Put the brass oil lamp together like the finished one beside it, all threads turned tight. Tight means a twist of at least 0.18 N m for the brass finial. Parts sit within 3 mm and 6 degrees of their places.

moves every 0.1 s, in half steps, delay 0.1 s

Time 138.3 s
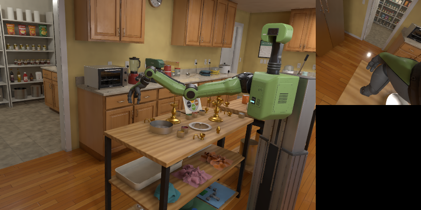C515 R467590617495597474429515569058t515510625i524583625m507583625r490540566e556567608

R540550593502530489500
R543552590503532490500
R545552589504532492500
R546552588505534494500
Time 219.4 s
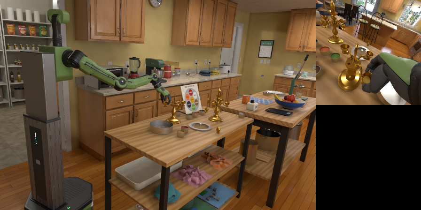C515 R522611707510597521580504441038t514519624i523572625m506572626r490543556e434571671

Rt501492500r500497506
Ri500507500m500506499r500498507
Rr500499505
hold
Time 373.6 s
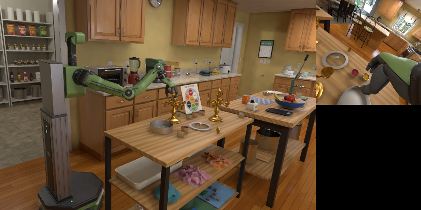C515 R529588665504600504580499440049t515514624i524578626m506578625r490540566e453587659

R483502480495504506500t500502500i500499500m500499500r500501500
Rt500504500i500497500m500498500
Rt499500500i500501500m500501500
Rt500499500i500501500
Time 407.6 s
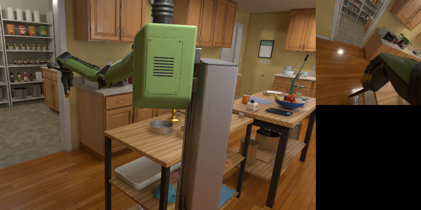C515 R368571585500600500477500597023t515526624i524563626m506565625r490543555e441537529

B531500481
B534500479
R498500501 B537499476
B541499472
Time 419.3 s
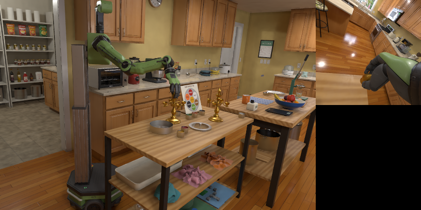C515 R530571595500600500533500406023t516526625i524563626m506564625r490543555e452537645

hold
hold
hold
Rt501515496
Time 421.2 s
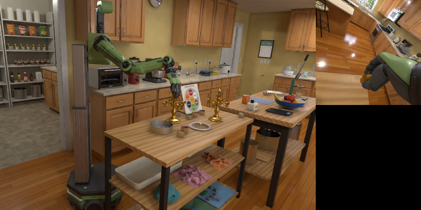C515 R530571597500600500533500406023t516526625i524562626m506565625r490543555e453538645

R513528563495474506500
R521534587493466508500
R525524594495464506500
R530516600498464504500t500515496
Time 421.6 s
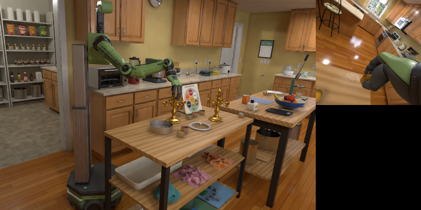C515 R533577609496600496549498413023t516526625i524562626m506565625r490543555e451544648

R531508602500466500500
R531502602502466499500
R533496603502468499500
R531492604502468499500
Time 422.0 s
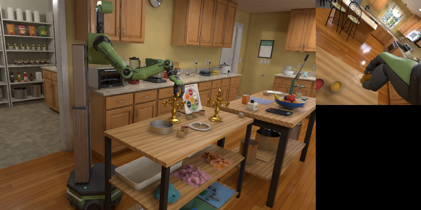C515 R539578630497600494569498428022t515526625i524562626m506565625r490543555e451551656

R529488606502468496500
R527486605502470496500
R522488606503470498500
R518488607503470498500
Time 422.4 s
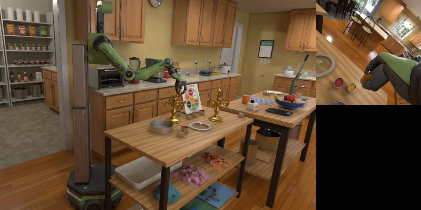C515 R544576651500600495583497445022t515526625i524562626m506565625r490543555e454555665

R513490608503468498500
R509492608502468499500
R503496608503470500500
R499500608503470500500
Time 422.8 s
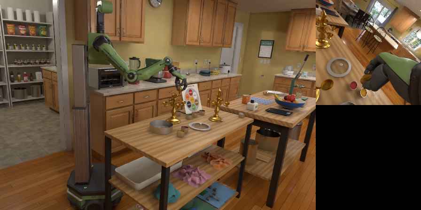C515 R546575673502600496594497465022t515526625i524562626m506565625r490543555e455558675

R493506608503470500500
R485514606502470503500t502516496
R478518604502470503500
R476520591502474503500
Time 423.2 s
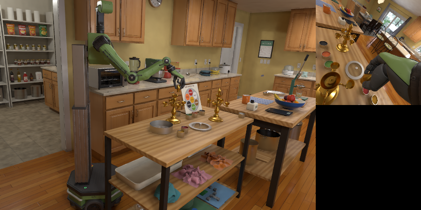C515 R544577694501600499599499485022t515526625i524562626m506565625r490543555e455561687

R477516572502478503500
R484510542
R493504518501496502500
hold
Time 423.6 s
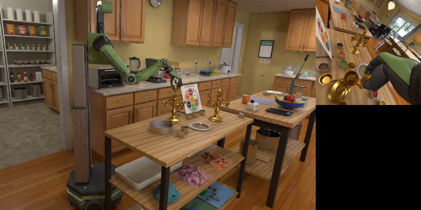C515 R540580706500600500600500498022t515526625i524562626m506565625r490543555e452565695

hold
hold
hold
hold
R504500525498490501500
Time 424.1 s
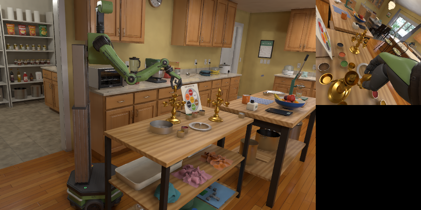C515 R540580707499600500600501498022t515526625i524562626m506565625r490543555e452565695

R508502547497480502500
R509506548497480502500
R505512534497486502500
R503514518498492501500
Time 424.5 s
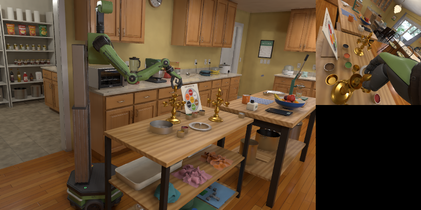C515 R541580713498600498600502508022t515526625i524562626m506565625r490543555e453563700

R499514506
R498514501
R498516501
R501514502
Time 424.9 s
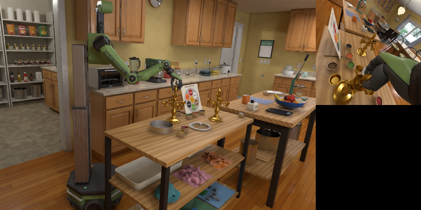C515 R541584715498600497599503512022t515526625i524562626m506565625r490543555e453564701

R500514500
hold
R500502500
hold
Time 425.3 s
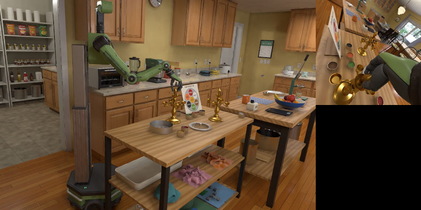C515 R541586715498600497599503512022t515526625i524562625m506564625r490543555e452564701

hold
R500504500t501508498i499496499m500497499
Rt500499500i500499500m500499500
Rt500499500i500502500m500502500
Rt500498500i500503500m500503500
R500502500t500497500i500504500m500504500
Rt500493500i500509500m500507500r500499503
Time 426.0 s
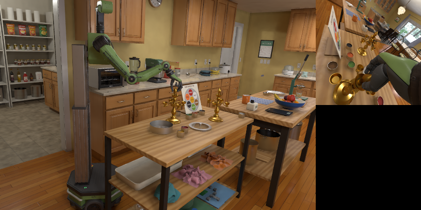C515 R541587716498600497599503512028t515523625i524565625m506567625r490543555e452564701

Rt500496500r500498506
Rt500499500r500498508
hold
Rr500499504
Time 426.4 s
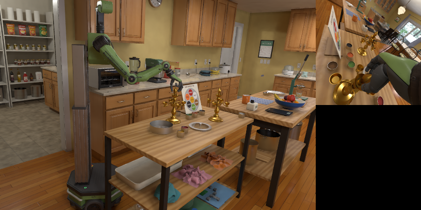C515 R541586716498600497599503512039t515519625i524573625m506573625r490541562e452564701

Rr500500503
Ri499500500
R503500500498500511500t500501499
R506500501496498528500
R508500501494498542500
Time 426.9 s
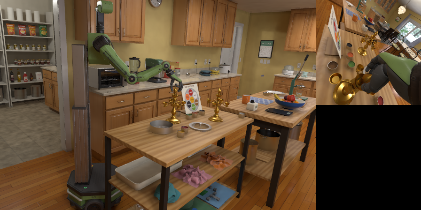C515 R541587715495600497599505512038t515520625i524573625m506573625r490540566e453563701

R510502503493498548500
R510500503495498546500
R506500501496498538500
R503500500496498528500
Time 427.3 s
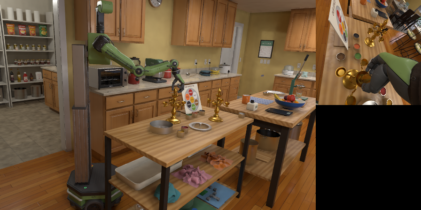C515 R542587716465593493592536512038t515520624i523573625m506573625r490541566e466546704

R503502500497494522500
R500500503495464514500
R498502507494430505500
R494504509492408503500
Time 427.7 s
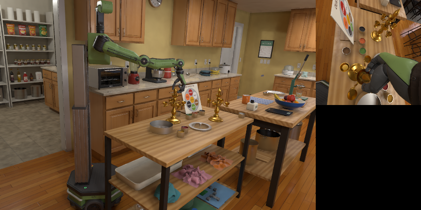C515 R542586715451586486584551520038t515520624i523573625m506573625r490541566e475528705

R494500509491404502500
R492500509494402502500
R489504506492402503500
R490502503494402505500
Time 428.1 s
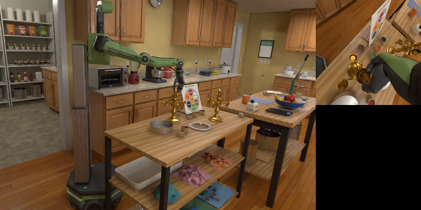C515 R542586716470584454554555564038t515520624i523573625m506573625r490541566e475526708

R491500502495404506500
R491500502496404508500
R492500499496404508500
R489502496499402508500
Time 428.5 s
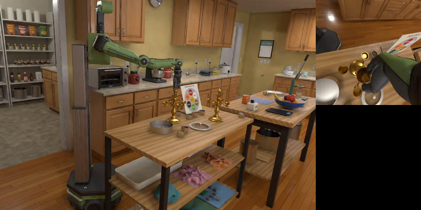C515 R541586716505581442499558581038t515520624i523573625m506573625r490541566e473531711

R491500494499402508500
R492500493502404509500
R496498491502404509500
R496498488503404508500
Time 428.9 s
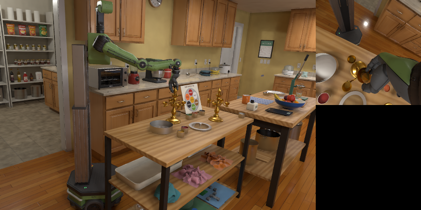C515 R541586716537582456445557561038t515520624i523573625m506573625r490541566e470537711

R497500490505408506500
R498500494504438505500
R500500497501474502500
hold
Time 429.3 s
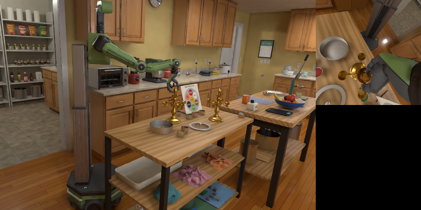C515 R541586716551585485418553520038t515520624i523573625m506573625r490541566e469541709

R500500500500500500500
hold
hold
hold
hold
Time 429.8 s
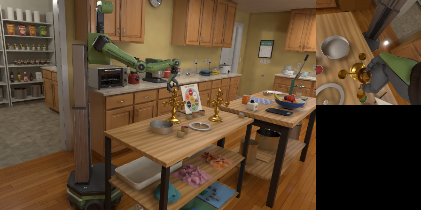C515 R541586715551585486417553518038t515520624i523573625m506573625r490541566e469541709

hold
R496500498500498497500
R490500497500496497500
R490502497500496497500
hold
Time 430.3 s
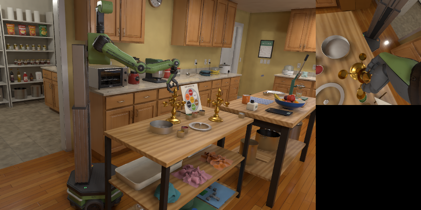C515 R540586715552584487418554517038t515520624i523573625m506573625r490541566e467544709

hold
hold
hold
R500500500500498500500t500503500i500496500m500496500
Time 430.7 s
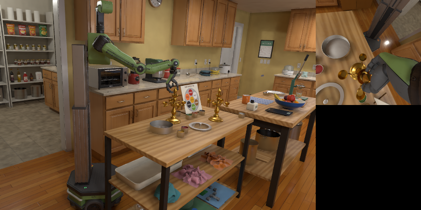C515 R539587715553584488418554517038t515520624i523573625m506573625r490541566e467545709

R500498500500496500500t500504500i500495500m500495500
Rt500500501i500495500m500495500
Rt500498500i500495500m500495500
Ri500495500m500495500
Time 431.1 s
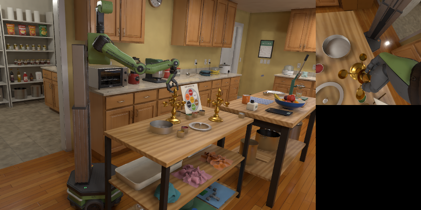C515 R540586715553584489417554515032t515521625i523568626m506568625r490541566e467545709

R498500501500506500500i500494500m500499500
R500500503499532498500t500504499i500499499m500499499
R502500506498560497500t500509499i500498499m500497499r500500498
R504500509498576497500t501510499i500497499m500496499r500500497
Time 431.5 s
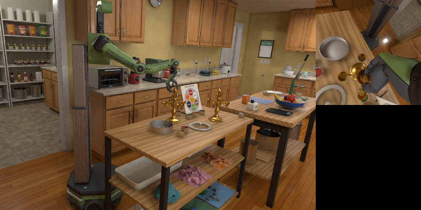C515 R539587715552584481421555526030t515521624i524564625m506566625r490541566e467545709

R504500509498580497500t501508499r500500497
R506502508498580494500i499496499m500494498r500500497
R508502507498580494500r500500497
R508500504501580494500r500500497
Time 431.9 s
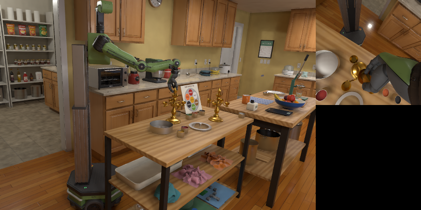C515 R539587716535582455448558563028t515522624i524564625m507567625r490541562e469540710

R507500502501580494500t502509499i499496499r500500497
R508500501501580494500t502510499i499495499m499493498r500501497
R509500498501582494500t502511498
R508500497502580496500r500501498
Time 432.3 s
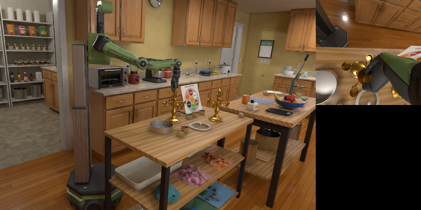C515 R540587716508581442492559581028t515523624i524564625m506567625r490541558e471535711

R508500494502580496500t502510498r500501498
R507500492502580496500
R506500491504582495500
R504500489505582496500
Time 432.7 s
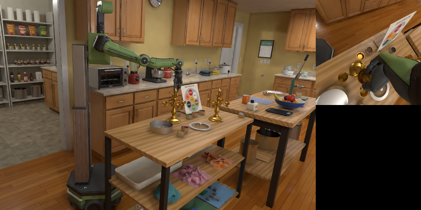C515 R541586717478582447539557573027t514524624i524564625m506567626r490542556e474529710

R503502488504580499500
R503502488504580499500t503509498m500491496r500501500
R502500486504580499500
R499502486504582499500
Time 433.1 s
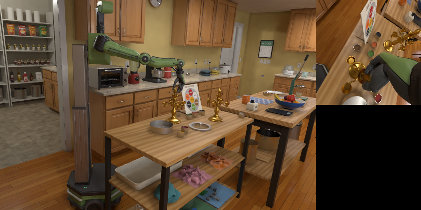C515 R541586717455584470573554542027t515524624i524564626m506568625r490543556e475526707

R496502485506582501500
R494502485504580502500
R494502485504580502500
R492502486504580502500
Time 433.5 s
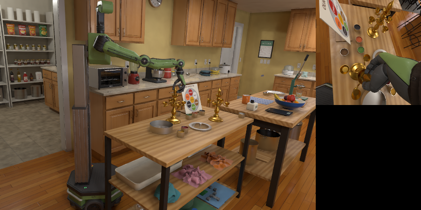C515 R542586716447585501585553497027t516525624i524565626m506568625r490543556e474529704

R489502486502582503500
R488502487502580503500
R484502489504580505500t499508499i499493498
R484502492502580506500
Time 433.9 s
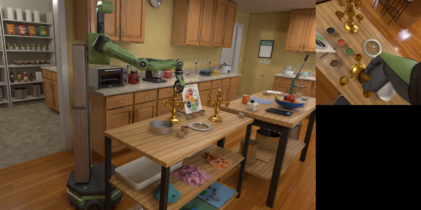C515 R542587715456584532570554453027t517525624i524565626m506568625r490543556e472535702

R484502492502580506500
R482502493502580506500
R482502496501580504500
R482502499499580506500
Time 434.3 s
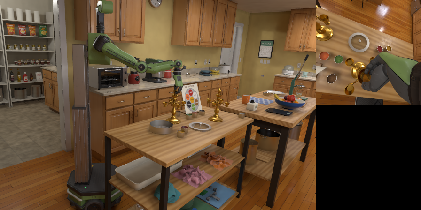C515 R542587714479582552533557424027t517524624i524565625m506567625r490543556e470541701

R481502502500580507500
R482502503499580506500
R482500506499580506500
R483500508499580506500t498509497i499495498m500493498
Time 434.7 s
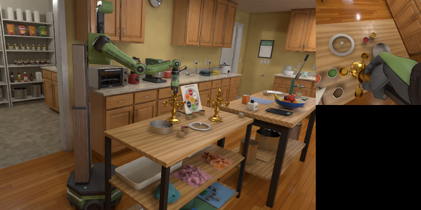C515 R541587713509582556485557419027t517523625i524564625m506567625r490543556e468545701

R484500509498580504500
R486500511498580504500
R486500511498574504500
R490500510498548504500
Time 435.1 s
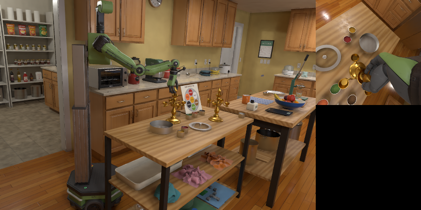C515 R540587714538584540439555443027t516523624i524564625m507566625r490543556e466547703

hold
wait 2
Rt499505499i499498500m500497499
Rt500501500i500501500m500499500
Rt500499500i500501500m500502500
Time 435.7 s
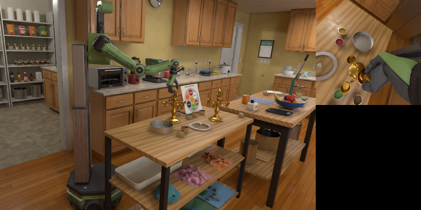C515 R540587714541584536434554448028t516523624i524564625m507567625r490543556e466547704

Rt500497500i500502500m500503500
Rt499497500i500503500m500503500
hold
Rt499500500
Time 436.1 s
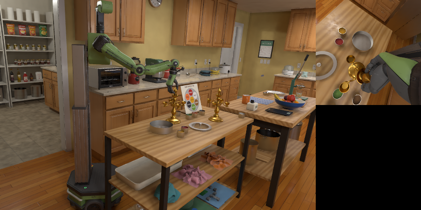C515 R540587715540584536434554448035t516519624i524568625m507570625r490543556e466547704

Rt500502500
R502500499502476499500i500504500m500503500r500498504
R505500496503432498500t500501500r500499505
R508500494503400498500t499500500m499502500r500499505
R509500496505386496500i500502500r500499505
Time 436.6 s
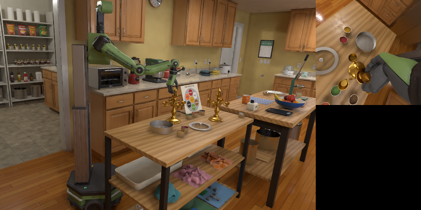C515 R540587715533583544446555436036t516521624i524571625m507572625r490542559e466547703

R510498497504382495500r500499505
R511498502501382494500r500499504
R511500504501384494500
R509500506499384496500
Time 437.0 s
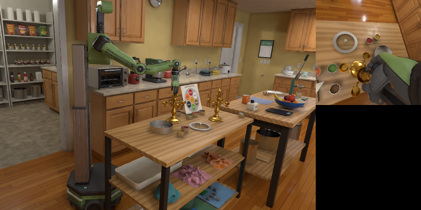C515 R540587714491582557511557419038t515521624i524573625m506573625r490541565e468544701

R508500507498384494500
R507498510498382494500
R506498511496382495500
R502498513496382498500
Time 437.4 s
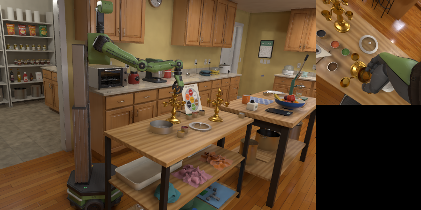C515 R541587715455583532569555453038t515521624i524573625m506573625r490540566e472537702

R501500514494384499500
R498500514494384499500
R497500512494384499500
R494500512493382500500
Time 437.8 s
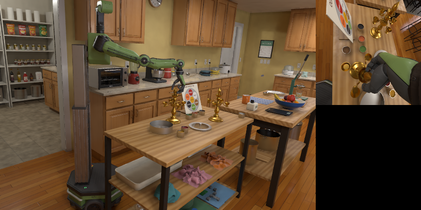C515 R541587716448584487582554517038t515521624i524573625m506573625r490540566e475528705

R492500509494382502500
R489502508494384502500
R489500506495384504500
R488500501496384505500
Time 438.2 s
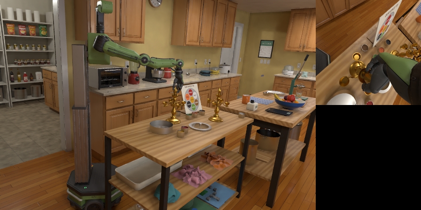C515 R540587716475583449544556570038t515521624i524573625m506573625r490540566e474529709

R487500500498384507500
R486502498498384507500
R488500494499382508500
R491500492500382507500
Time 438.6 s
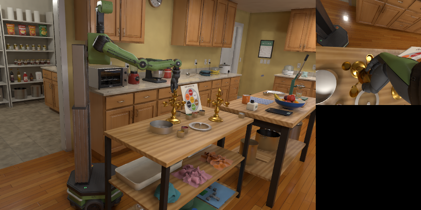C515 R539587716519581445477558578038t515521624i524573625m506573625r490540566e470537711

R494498489502382506500t500500501
R496500488502384506500
R499500488502410506500
R500500493501452504500
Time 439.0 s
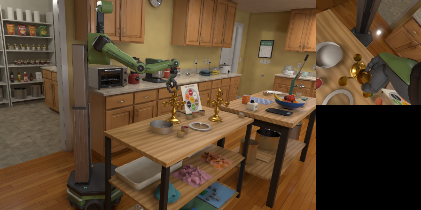C515 R539587716550583475425556535039t515519625i524573625m506573625r490540566e467544710

hold
R500500500500498500500t499502499
hold
hold
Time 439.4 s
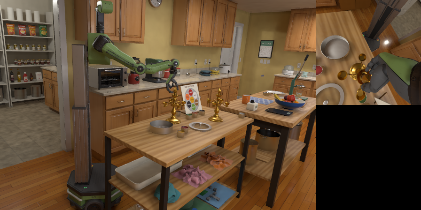C515 R539587715553584487418554518038t515520625i524573625m506573625r490540566e467545709

R502500499500500500500t500501500i499496500m500495500
R502500499500498500500
Rt500501500i500496500m500495500
Rt501500500i500496500m500495500
Rt500499500i500496500m500495500
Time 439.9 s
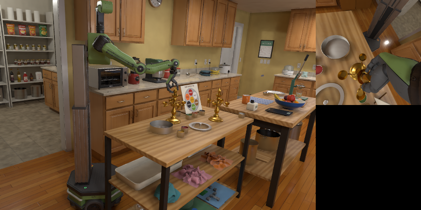C515 R539587715553584487418554517034t515520624i524569625m506568625r490540566e467545709

R500500500500504500500t500499500i500496500m500495500
R501500502499530498500t500501500i500496500m500500499
R502500506498560497500t500501500i500496500m500501499
R504498509498576494500i500496500
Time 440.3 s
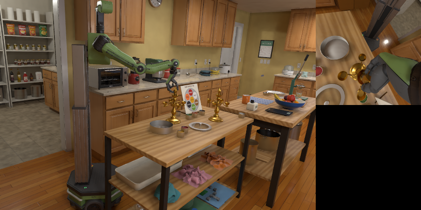C515 R539587715552584483419555523031t515519624i524565625m506565626r490540566e467544709

R504500509498580494500t500504500i500499500m500497500
R506500508499580496500t500509499i499498499m500494499r500500498
R508500507499580496500t501512498i499496498m500492498r500500497
R508500507499580496500t501507499i499497499m500494498
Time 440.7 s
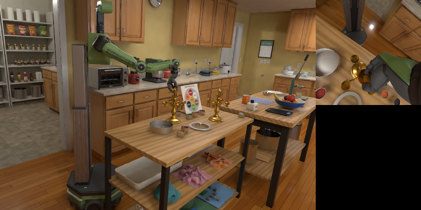C515 R539587715538582456445557561028t515522625i524564625m506567626r490540566e469541710

R509500506501580494500t501507499i499496499m500493498r500500497
R510500503501582494500t501508498m500492497r500500497
R510498500501580494500t500507499m500493498
R509498498502580496500t500508498m499492497r500500497
